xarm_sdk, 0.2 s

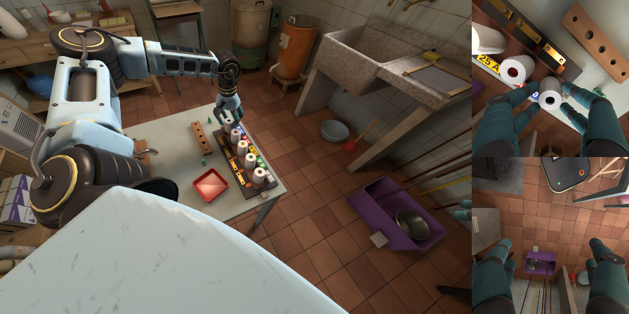R 388 -321 255, 0 0 -100, 38 93 0, 112, tips 19 -66 131, 19 66 131, -19 66 131, -19 -66 131. L 481 334 87, 0 1 -100, -16 99 1, 30, tips 19 23 131, 19 -23 130, -19 -23 131, -19 23 131. Base. Head 35 57. Camera 111 40 548, 44 31 -84, 57 -82 0
right.set_servo_cartesian([387.7, -321.1, 254.8, -179.9, 0.0, 157.9])
right.set_gripper_position(850)
right.move_thumb(18.6, -65.9, 131.2)
right.move_index(18.6, 65.7, 131.2)
right.move_middle(-18.6, 65.7, 131.2)
right.move_ring(-18.6, -65.7, 131.2)
left.set_servo_cartesian([481.3, 334.3, 87.5, 179.7, 0.0, -170.8])
left.set_gripper_position(231)
left.move_thumb(19.0, 23.3, 130.5)
left.move_index(18.6, -23.3, 130.5)
left.move_middle(-18.6, -23.5, 130.8)
left.move_ring(-18.6, 23.4, 130.9)
base.move(0.0, 0.0, 0.0)
head.move(35.0, 57.0)

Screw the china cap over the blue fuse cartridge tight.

right.set_servo_cartesian([387.7, -321.0, 254.8, -179.9, 0.0, 157.9])
left.set_servo_cartesian([481.1, 334.1, 87.2, 179.7, 0.0, -170.6])
left.set_gripper_position(232)
left.move_thumb(19.0, 22.7, 130.5)
left.move_index(18.6, -23.4, 130.4)
left.move_middle(-18.6, -23.6, 130.7)
left.move_ring(-18.6, 22.7, 130.8)
base.move(0.1, -0.1, 0.0)
